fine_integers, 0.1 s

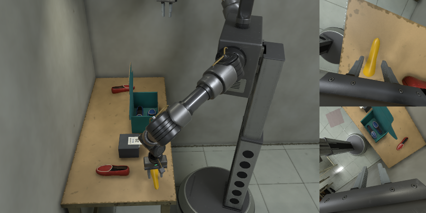R 480 -257 611, -5 14 -99, 99 -10 -6, 30. L 333 430 34, 0 0 -100, 91 42 0, 50. Base. Camera 58 1287 1158, 23 -76 -61, -96 -29 1
48033,-25741,61117,-22381,-20096,-875,3041,33259,43001,3379,16906,26424,13,5041,0,0,0

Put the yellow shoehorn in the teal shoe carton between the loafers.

48052,-25721,61111,-22379,-20096,-874,3041,33288,43029,2753,16913,26419,16,5041,-12,0,1
